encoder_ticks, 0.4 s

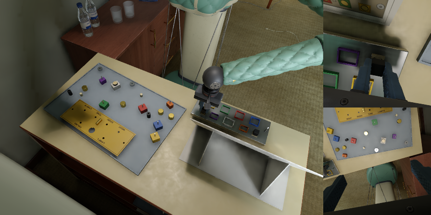R joints 115 35 -94 100 -68 97 -114, 736 -80 1365, 0 0 -100, 0 -100 0, 110. L joints 90 64 -118 120 74 -66 64, 611 342 871, 1 0 -100, 6 -100 0, 20. Torso joints 760. Camera 1184 457 1660, -49 -30 -82, -53 85 1
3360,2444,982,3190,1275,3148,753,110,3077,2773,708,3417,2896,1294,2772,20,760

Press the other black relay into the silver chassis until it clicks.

3360,2443,981,3189,1275,3148,753,110,3068,2770,707,3411,2890,1300,2772,0,760
